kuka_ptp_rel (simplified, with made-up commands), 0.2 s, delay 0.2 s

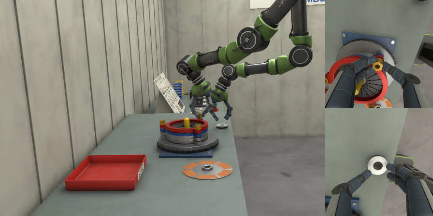R joints 17 -11 95 22 -54 141, 420 -294 61, -8 -2 -100, -96 -25 9, 33, tips 0 -26 145, 12 25 147, -12 25 147. L joints -32 36 42 20 -108 35, 521 -90 129, 8 1 -100, -100 -3 -8, 10, tips 0 13 143, 12 -13 145, -12 -14 146. Torso joints 839. Base. Camera 461 1613 519, 13 -97 -20, -99 -12 -6

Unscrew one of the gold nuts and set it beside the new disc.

R: PTP_REL {A1 -0.04, A2 -0.07, A3 0.10, A4 -0.03, A5 0.02, A6 0.04}
R: GRIP(33.9)
L: PTP_REL {A1 0.46, A2 -4.31, A3 7.34, A4 2.72, A5 10.07, A6 20.35}
L: GRIP(0.1)
